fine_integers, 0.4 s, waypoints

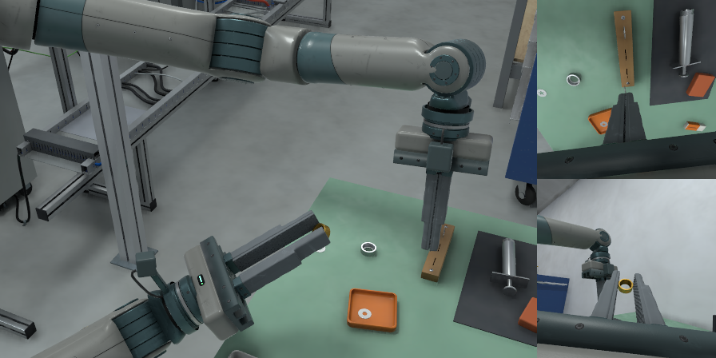R 633 316 179, 56 71 42, 79 -62 -1, 24. L 729 504 73, 12 -25 -96, 97 24 6, 0. Camera 931 -216 691, -46 67 -58, 83 56 -1
63327,31562,17904,-12477,-5990,-19427,2415,72927,50356,7275,17866,22592,-1828,4

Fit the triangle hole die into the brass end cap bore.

63303,31562,17925,-12480,-5987,-19431,1867,68544,41297,18543,11987,23412,-3614,16
